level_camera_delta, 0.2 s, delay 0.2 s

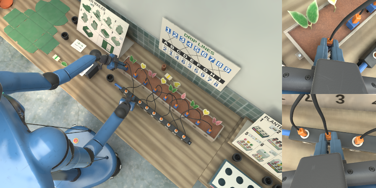R -60 1454 524, 27 68 68, 93 0 -37, 11. L -117 1406 728, 73 68 1, 1 0 -100, 11. Base. Camera 1510, 0 94 35, 100 0 0

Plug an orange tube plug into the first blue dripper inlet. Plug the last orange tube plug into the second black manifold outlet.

R500499500497500502489 L500499499500501503489 B500500500
